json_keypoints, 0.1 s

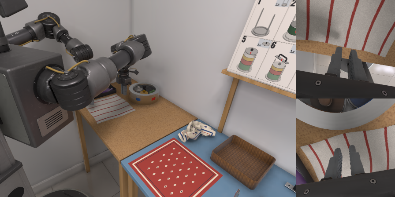R 603 -140 873, 0 0 -100, -52 -86 0, 16. L 415 -27 874, 0 0 -100, -52 -86 0, 16. Base. Camera -300 -641 1418, 82 30 -49, 37 -93 5
{"right": {"points": [602.1, -140.5, 993.1, 611.8, -125.1, 873.1, 593.3, -155.6, 873.0]}, "left": {"points": [414.7, -26.7, 993.7, 405.6, -42.5, 873.7, 424.0, -11.9, 873.6]}, "base": [0.0, 0.0, 0.000]}

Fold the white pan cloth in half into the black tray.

{"right": {"points": [601.6, -140.6, 990.4, 611.3, -125.1, 870.5, 592.8, -155.6, 870.4]}, "left": {"points": [414.1, -26.1, 990.5, 405.1, -41.8, 870.5, 423.4, -11.3, 870.4]}}
